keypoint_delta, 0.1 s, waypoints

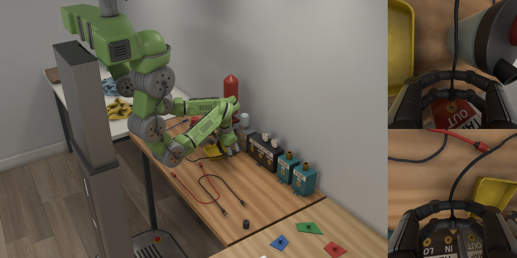R 112 996 1453, 10 98 17, -52 -9 85, 0, tips 19 -5 127, 18 5 128, -18 12 129, -18 -11 128. L 68 1020 1674, -23 87 44, -43 -50 75, 0, tips 19 6 130, 18 -6 131, -18 -12 129, -18 11 129. Base. Camera 1061, -2 51 86, 100 5 0

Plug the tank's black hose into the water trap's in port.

R500500499t500518487i500472474m500470476r500530475 L509499505498497504502502497t499480481i500532469m500531476r500470475 B500500500
